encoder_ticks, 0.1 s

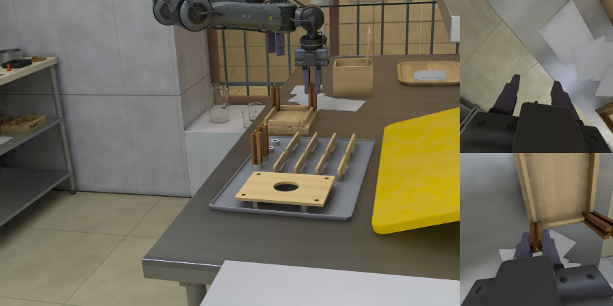R joints 19 -10 -22 65 30 -87 101, 509 -69 86, -1 0 -100, -95 30 1, 21. L joints 1 -1 8 100 -6 -101 20, 436 289 142, 0 1 -100, 38 -92 0, 56. Torso joints 658. Base. Camera 264 -1773 523, -1 94 -34, 100 -2 -7
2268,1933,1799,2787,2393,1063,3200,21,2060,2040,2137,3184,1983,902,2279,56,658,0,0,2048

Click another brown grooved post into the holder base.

2268,1930,1803,2781,2391,1070,3200,0,2060,2040,2137,3185,1983,902,2279,56,658,0,0,2048
